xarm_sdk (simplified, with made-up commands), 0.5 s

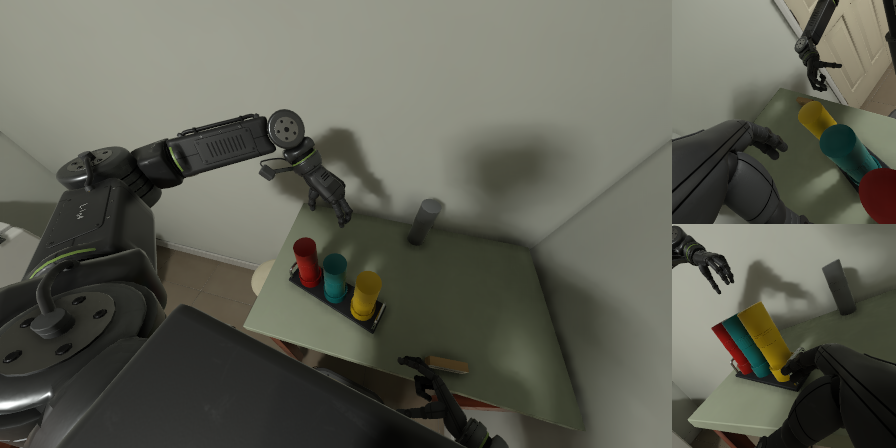R 198 -87 102, -17 92 -34, 98 18 0, 77, tips 13 -6 105, 20 84 105, 5 84 105, -8 34 55, -18 32 50. L 432 183 276, 1 0 -100, 15 99 0, 74, tips 12 4 104, 20 -82 105, 5 -82 105, -8 -34 55, -18 -32 50. Base. Head 23 52. Camera 121 30 676, 57 24 -78, 39 -92 0
right.set_servo_cartesian([198.1, -86.9, 102.2, -179.9, -69.8, 100.1])
right.set_gripper_position(810)
right.move_thumb(13.1, -5.6, 104.6)
right.move_index(20.0, 83.7, 105.3)
right.move_middle(5.1, 83.9, 105.0)
right.move_ring(-8.0, 33.5, 55.1)
right.move_little(-17.9, 32.4, 49.8)
left.set_servo_cartesian([431.6, 182.8, 276.0, -179.9, 0.3, 171.5])
left.set_gripper_position(777)
left.move_thumb(12.1, 3.9, 104.1)
left.move_index(20.5, -82.5, 105.2)
left.move_middle(5.5, -82.2, 105.4)
left.move_ring(-8.2, -33.7, 55.3)
left.move_little(-18.3, -32.5, 49.7)
base.move(0.0, 0.0, 0.0)
head.move(22.9, 51.6)

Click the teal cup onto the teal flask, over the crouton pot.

finish()
